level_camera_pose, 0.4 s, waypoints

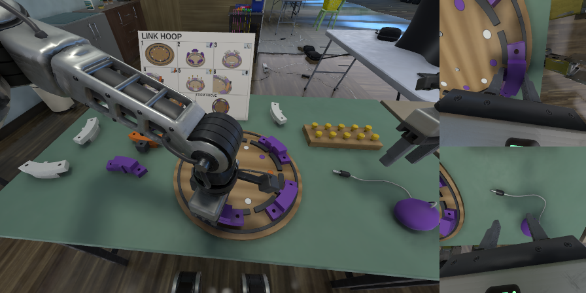R 400 285 229, 1 100 0, 99 -1 12, 54. L -6 360 148, 0 100 0, -39 0 -92, 35. Base. Head 2 47. Camera 417, 0 73 68, 100 0 0
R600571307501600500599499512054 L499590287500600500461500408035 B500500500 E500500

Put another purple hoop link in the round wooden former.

L498594287500600500461500408000
